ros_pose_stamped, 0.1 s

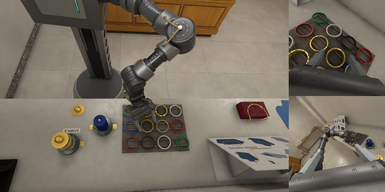R 329 64 515, 22 88 -42, 83 -39 -39, 110. L 576 447 41, 54 40 -74, 59 -81 0, 78. Base. Camera 790 378 765, -45 6 -89, -5 99 9
right_pose: {position: {x: 0.3292, y: 0.0642, z: 0.5147}, orientation: {x: -0.763, y: -0.359, z: -0.339, w: 0.418}}
right_gripper: {position: 0.1100}
left_pose: {position: {x: 0.5758, y: 0.4468, z: 0.0405}, orientation: {x: -0.887, y: -0.291, z: -0.340, w: 0.112}}
left_gripper: {position: 0.0782}
base: {forward: 0.0000, left: 0.0000, turn_left: 0.000}

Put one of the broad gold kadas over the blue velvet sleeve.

right_pose: {position: {x: 0.3292, y: 0.0645, z: 0.5147}, orientation: {x: -0.763, y: -0.359, z: -0.339, w: 0.418}}
left_pose: {position: {x: 0.5768, y: 0.4473, z: 0.0270}, orientation: {x: -0.887, y: -0.291, z: -0.340, w: 0.111}}
base: {forward: -0.0001, left: 0.0000, turn_left: 0.000}
